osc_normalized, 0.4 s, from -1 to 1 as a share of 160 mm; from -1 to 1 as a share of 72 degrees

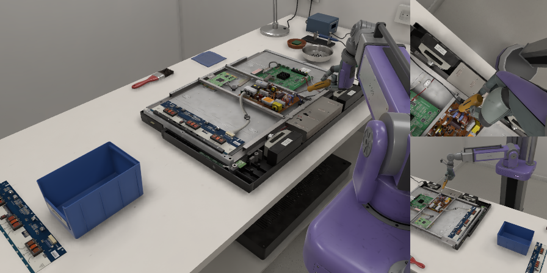R 467 -469 973, 81 0 -59, -59 0 -81, 2, tips 16 31 121, 16 63 122, 7 32 70, -8 29 65, -17 31 57. Camera -45 626 1596, 57 -56 -59, -71 -70 -2

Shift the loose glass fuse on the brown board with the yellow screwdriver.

[-0.009, 0.003, 0.017, 0.000, 0.000, 0.000, 1.00, 0.000, 0.000, 0.000, 0.000, 0.000, 0.000, 0.000, 0.000, 0.000, 0.000, 0.000, 0.000, 0.000, 0.000, 0.000]
